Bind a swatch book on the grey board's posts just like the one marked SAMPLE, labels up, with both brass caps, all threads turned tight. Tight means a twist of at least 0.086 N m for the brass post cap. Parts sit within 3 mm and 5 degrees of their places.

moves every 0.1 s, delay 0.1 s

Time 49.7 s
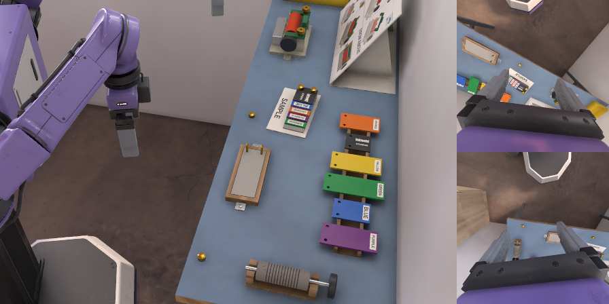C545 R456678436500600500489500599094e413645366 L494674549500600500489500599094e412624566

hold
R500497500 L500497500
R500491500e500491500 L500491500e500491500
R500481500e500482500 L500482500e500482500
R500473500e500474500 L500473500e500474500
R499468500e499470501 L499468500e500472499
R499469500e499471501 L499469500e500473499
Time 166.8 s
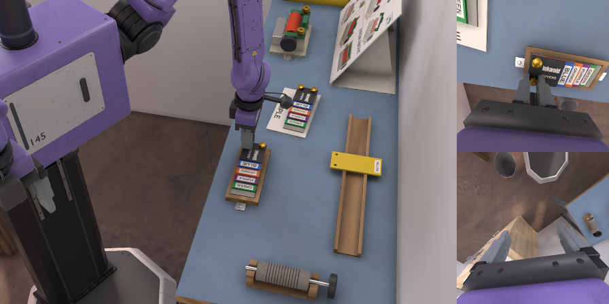C545 R425659368500600500568500574094e345626354 L514744497500600500467500405017e499608512

L500500500500566500500
L501500500500562500510
L501500500499544500507
hold
hold
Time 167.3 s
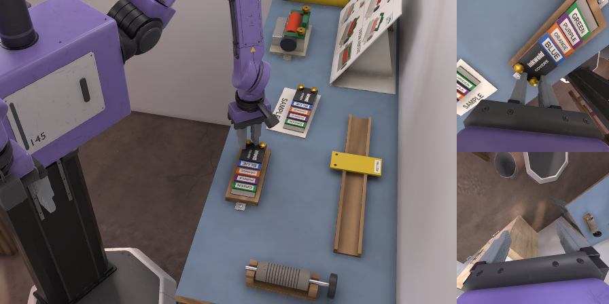C545 R425659368500600500568500574094e345626354 L514744497500600500407500464024e499612526

hold
hold
L499499500500477500500
L499499500500455500500
L499499500500438500500
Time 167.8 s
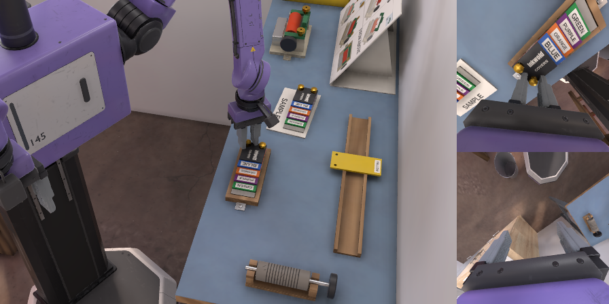C545 R425659368500600500568500574094e345626354 L514744497500600499411500454024e499612527

L499500499500434500500
L500500499500434500500
L500500500500434500500
L500500500500434500500
L500500501500434501500
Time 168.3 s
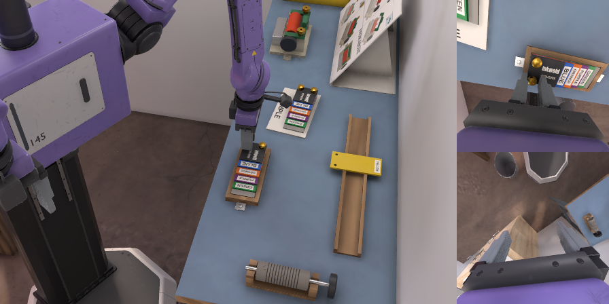C545 R425659368500600500568500574094e345626354 L514744496500600500490500400024e499607511

L500500500500434501500
L500500500500434500500
L500500500500434500500
L500500500500434500500
L500500500500434500500
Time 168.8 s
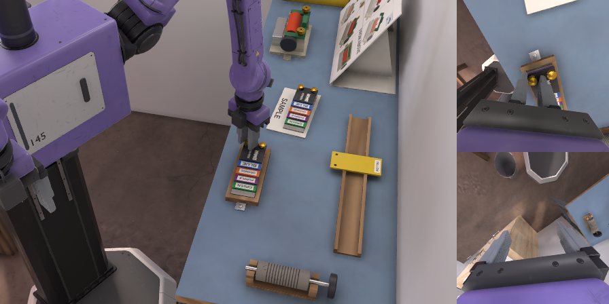C545 R425659368500600500568500574094e345626354 L514744496500600500579500439024e498606503

L500500500500434500500
L500500500500434500500
L500500500500434501500
L500500500500434501500
L500500500500434500500
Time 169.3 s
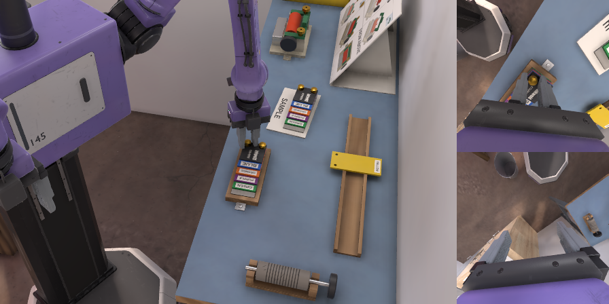C545 R425659368500600500568500574094e345626354 L514744496500600500594500535024e498606499

L500500500500434500500
L499500500500434500500
L500500500499434500500
L500500500500434500500
L500500500500434500500
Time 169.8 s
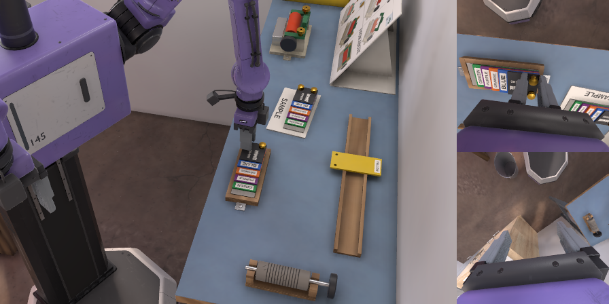C545 R425659368500600500568500574094e345626354 L514744496500600500520500598024e498606495

L500499500500434500500
L500499500499434500500e498501485
L500500500499434500500
L500500500500434500500
L500500500500434500500
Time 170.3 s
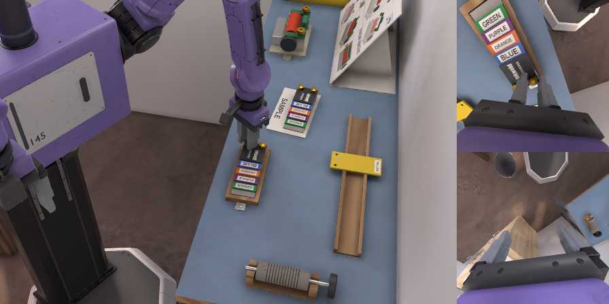C545 R425659368500600500568500574094e345626354 L514744496500600500427500569024e497607489

L500500500500434500500
L500500500500434500500
L500500500500434500500
L500500500500434500500
L500500500500434500500
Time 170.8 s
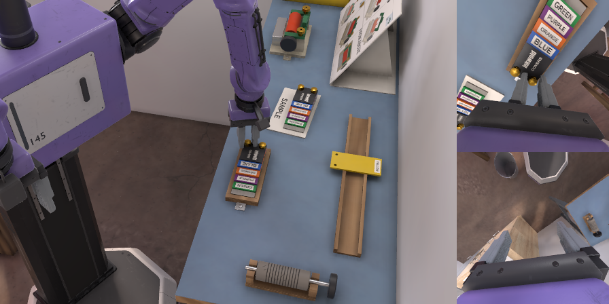C545 R425659368500600500568500574094e345626354 L514744496500600500403500475024e495609478

L500500500500437500500
L500500500500456500500e497503491
L500500500500477500500
hold
L500499500500499500485
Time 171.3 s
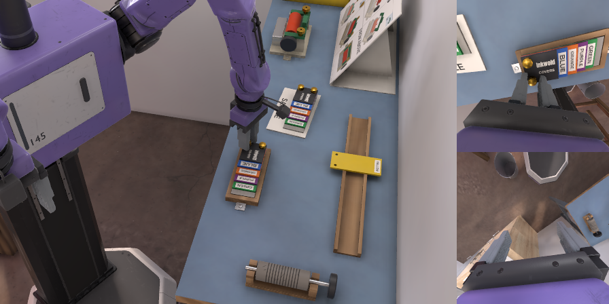C545 R425659368500600500568500574094e345626354 L514744496500600500442500419024e493611474

hold
L500500500
hold
hold
hold
L500499500500523500500e501498504
